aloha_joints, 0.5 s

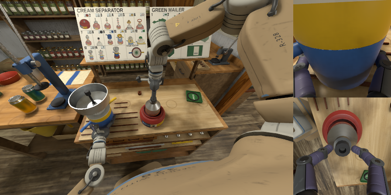R joints 125 19 -131 100 -56 26 -163, 412 -218 205, 0 0 -100, 87 -49 0, 40, tips 0 -29 146, 0 28 147. L joints 12 7 -58 78 44 -11 108, 506 90 52, 97 -16 -18, -16 -99 0, 126, tips 0 73 146, 0 -72 146. Torso joints 536. Base. Head -24 47. Camera 92 -33 605, 62 -28 -73, -41 -91 0
[0.203, 0.123, -1.016, 1.353, 0.761, -0.189, 1.893, 1.00, 0.000, 0.073, 0.146, 0.000, -0.072, 0.146, 2.174, 0.329, -2.292, 1.745, -0.980, 0.458, -2.847, 0.32, 0.000, -0.029, 0.146, 0.000, 0.028, 0.147, 0.536, 0.000, 0.000, 0.000, -0.419, 0.819]

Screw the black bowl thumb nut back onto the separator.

[0.203, 0.124, -1.017, 1.355, 0.762, -0.190, 1.892, 0.90, 0.000, 0.026, 0.150, 0.000, -0.004, 0.144, 2.174, 0.331, -2.293, 1.741, -0.981, 0.461, -2.855, 0.23, 0.000, -0.024, 0.146, 0.000, 0.022, 0.147, 0.536, 0.000, 0.000, 0.000, -0.418, 0.819]
